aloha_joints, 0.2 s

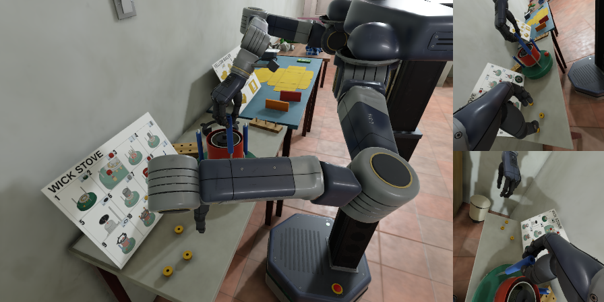R joints -1 100 -89 93 72 -66 51, 404 169 314, 0 0 -100, 66 75 0, 11, tips 15 33 124, 23 59 125, 6 60 125, -10 43 56, -22 42 51. L joints 81 81 -73 60 111 -103 -91, 404 492 264, 0 0 -100, -25 97 0, 39, tips 15 -20 124, 23 -73 126, 6 -74 126, -10 -40 65, -21 -39 60. Torso joints 631. Base. Camera 265 828 700, 18 -78 -59, -98 -20 -4
[1.411, 1.408, -1.277, 1.053, 1.938, -1.791, -1.592, 0.40, 0.015, -0.020, 0.124, 0.023, -0.073, 0.126, 0.006, -0.074, 0.126, -0.010, -0.040, 0.065, -0.021, -0.039, 0.060, -0.012, 1.741, -1.547, 1.620, 1.251, -1.144, 0.891, 0.12, 0.015, 0.033, 0.124, 0.023, 0.059, 0.125, 0.006, 0.060, 0.125, -0.010, 0.043, 0.056, -0.022, 0.042, 0.051, 0.631, 0.000, 0.000, 0.000]

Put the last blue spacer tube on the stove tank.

[1.411, 1.408, -1.277, 1.054, 1.938, -1.791, -1.590, 0.41, 0.014, -0.019, 0.124, 0.023, -0.073, 0.126, 0.006, -0.074, 0.126, -0.010, -0.040, 0.065, -0.021, -0.039, 0.060, 0.022, 1.712, -1.553, 1.652, 1.217, -1.109, 0.908, 0.00, 0.017, 0.047, 0.120, 0.022, 0.051, 0.123, 0.005, 0.052, 0.122, -0.010, 0.043, 0.055, -0.022, 0.042, 0.051, 0.631, 0.000, 0.000, 0.000]
